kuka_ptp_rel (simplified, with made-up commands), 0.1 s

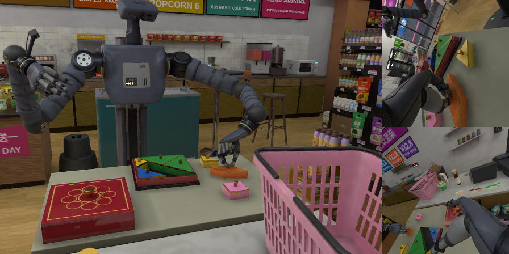R joints 28 36 24 118 80 -97 57, 480 -282 343, 7 86 -50, 99 -13 -9, 96, tips 15 -12 123, 23 106 124, 6 106 125, -10 40 66, -21 39 59. L joints 55 54 -64 78 114 -64 -106, 568 272 52, 37 -14 -92, 28 96 -4, 6, tips 15 -34 124, 24 -54 125, 6 -56 125, -10 -40 62, -21 -39 56. Torso joints 648. Base. Camera 1569 -222 482, -92 31 -25, 32 95 2

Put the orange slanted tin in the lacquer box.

L: PTP_REL {A1 0.85, A2 0.56, A3 0.33, A4 1.29, A5 -0.27, A6 -0.52, A7 1.79}
L: GRIP(0.0)
L: SET_ring({ring_x 0.1, ring_y 0.0, ring_z -1.7})
